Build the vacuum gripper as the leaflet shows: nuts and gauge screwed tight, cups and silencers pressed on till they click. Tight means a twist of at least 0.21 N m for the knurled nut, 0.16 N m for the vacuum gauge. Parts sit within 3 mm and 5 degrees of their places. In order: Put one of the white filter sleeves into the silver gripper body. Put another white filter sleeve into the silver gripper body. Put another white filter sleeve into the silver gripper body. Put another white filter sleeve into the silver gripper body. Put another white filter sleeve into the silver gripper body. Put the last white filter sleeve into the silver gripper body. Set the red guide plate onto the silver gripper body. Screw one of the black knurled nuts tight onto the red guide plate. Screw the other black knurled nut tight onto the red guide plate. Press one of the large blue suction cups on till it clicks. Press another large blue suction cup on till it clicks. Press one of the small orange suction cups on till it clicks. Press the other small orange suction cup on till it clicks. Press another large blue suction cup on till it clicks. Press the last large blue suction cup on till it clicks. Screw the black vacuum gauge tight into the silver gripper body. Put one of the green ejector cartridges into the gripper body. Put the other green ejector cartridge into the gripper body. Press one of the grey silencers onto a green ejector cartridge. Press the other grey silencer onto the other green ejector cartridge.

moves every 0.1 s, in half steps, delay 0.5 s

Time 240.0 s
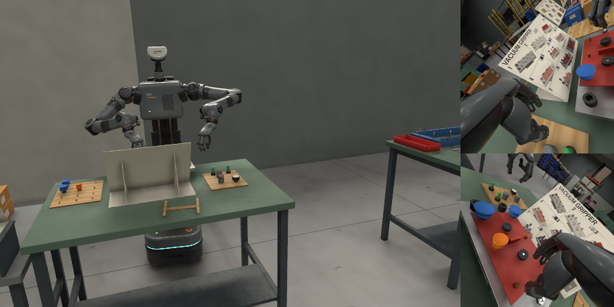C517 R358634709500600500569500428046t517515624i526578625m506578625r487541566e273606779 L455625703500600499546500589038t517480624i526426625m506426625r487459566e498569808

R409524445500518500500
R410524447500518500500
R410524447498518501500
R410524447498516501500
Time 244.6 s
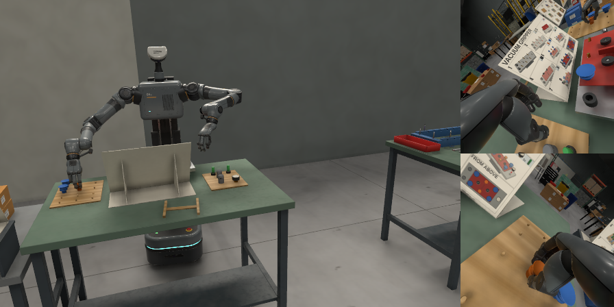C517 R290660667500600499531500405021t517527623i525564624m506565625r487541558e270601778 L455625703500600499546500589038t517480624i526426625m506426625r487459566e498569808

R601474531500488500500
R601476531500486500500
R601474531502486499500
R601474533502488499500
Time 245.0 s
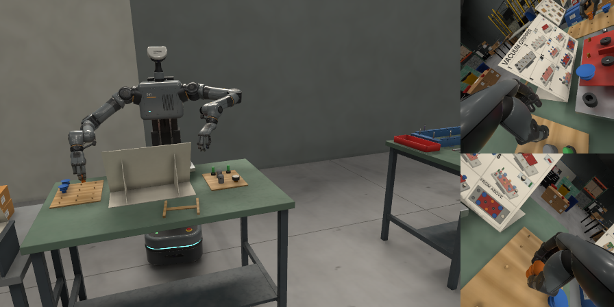C517 R298650670500600499534499406021t517527623i525564624m506565625r487542557e268600780 L455625703500600499546500589038t517480624i526426625m506426625r487459566e498569808

R601474531501488498500e520506482
R601474531499486498500e522504477
R601474531500486500500
R599476532502488499500
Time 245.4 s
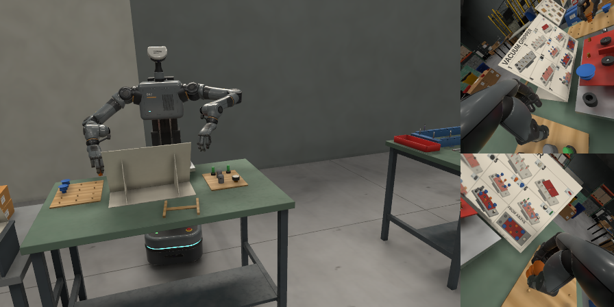C517 R320644677500600499543499410021t517527623i525564624m506565625r486542557e270602779 L455625703500600499546500589038t517480624i526426625m506426625r487459566e498569808

R599480532502488499500
R601486533500488500500
R601490533500488500500
R599494532501488498500
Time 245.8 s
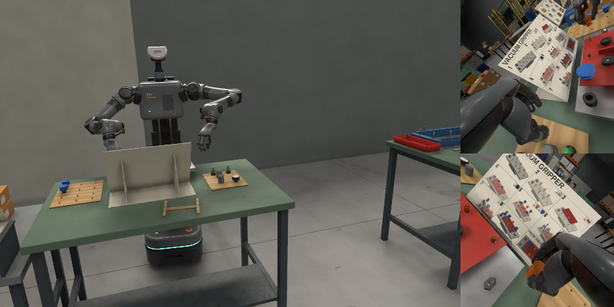C517 R342638684500600499551499414021t517527623i525564624m506565625r486542557e274604775 L455625703500600499546500589038t517480624i526426625m506426625r487459566e498569808

R589496526499488498500
R580496525500490500500
R567496522500492500500
R546506516499494498500
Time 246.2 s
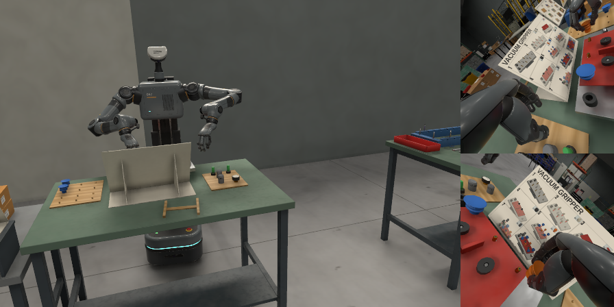C517 R366633692500600500560500420021t517527623i525564624m506565625r486542557e286606767 L455625703500600499546500589038t517480624i526426625m506426625r487459566e498569808

R525520507499496498500
R507522502
hold
R500502500
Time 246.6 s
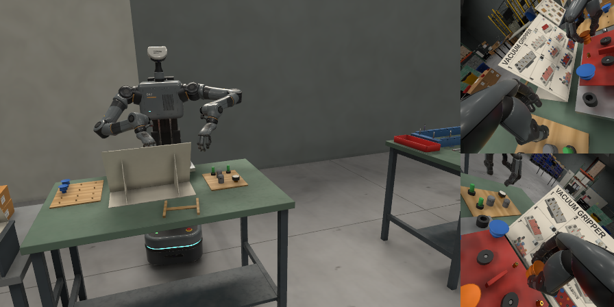C517 R383632698500600500566500425021t517527623i525564624m506565625r486542557e294607764 L455625703500600499546500589038t517480624i526426625m506426625r487459566e498569808

hold
hold
R501502502
R499504502
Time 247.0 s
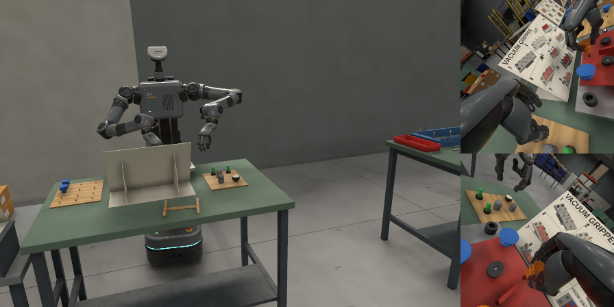C517 R390635700501600500568500427021t517527623i525564624m506565625r486542557e298609763 L455625703500600499546500589038t517480624i526426625m506426625r487459566e498569808

R499506502
R500508500
R500510500
R500510500
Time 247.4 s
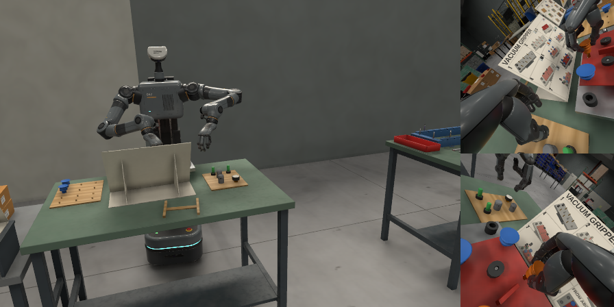C517 R390636700501600500568499427021t517527623i525564624m506565625r486542557e298609763 L455625703500600499546500589038t517480624i526426625m506426625r487459566e498569808

R500510500
R500510500
R500510500
R500510500
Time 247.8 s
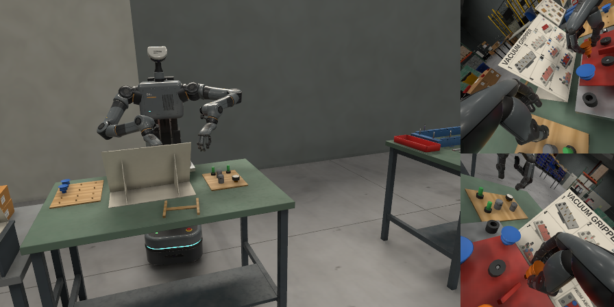C517 R390637700501600500568499427021t517527623i525564624m506565625r486542557e298609764 L455625703500600499546500589038t517480624i526426625m506426625r487459566e498569808

R500510500
R500510500
R500510500
R500510500501500502500
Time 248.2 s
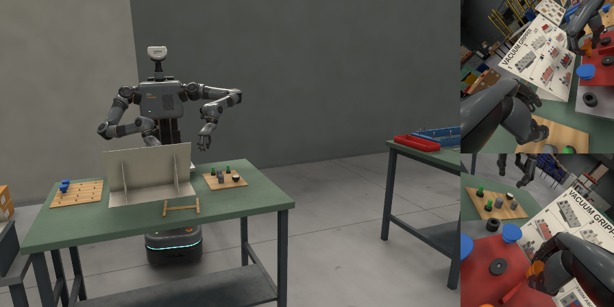C517 R390639700501600500568499427021t517527623i525564624m506565625r486542557e298610764 L455625703500600499546500589038t517480624i526426625m506426625r487459566e498569808

hold
R499502498500500500500
hold
hold
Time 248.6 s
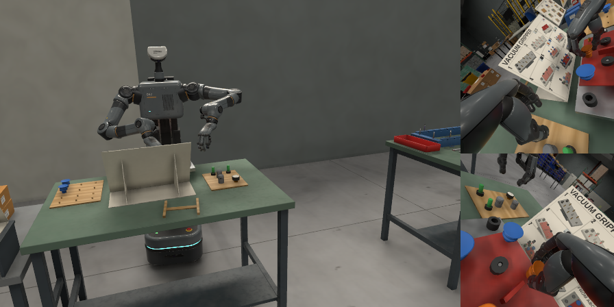C517 R390641700501600500568499427021t517527623i525563624m506565624r486542557e298611765 L455625703500600499546500589038t517480624i526426625m506426625r487459566e498569808

R500502500
hold
hold
R500500500502500501500t501510498i500497500m500495499
